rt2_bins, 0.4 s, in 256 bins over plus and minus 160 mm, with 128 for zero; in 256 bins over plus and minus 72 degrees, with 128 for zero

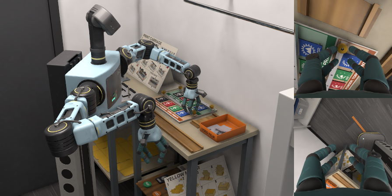R 364 -298 191, 17 0 -98, -98 0 -17, 30, tips 19 -23 131, 19 23 131, -19 23 131, -19 -23 131. L 405 408 30, 0 0 -100, -44 -90 0, 27, tips 19 21 131, 19 -22 131, -19 -19 131, -19 19 130. Base. Camera 636 -1456 1018, -22 87 -44, 97 24 -2

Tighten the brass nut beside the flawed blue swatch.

0 128 128 128 128 128 128 186 128 128 128 128 128 128 128 128 128 128 128 128 131 116 128 128 128 214 195 128 128 128 128 128 128 128 128 128 128 128 128 128 128 128
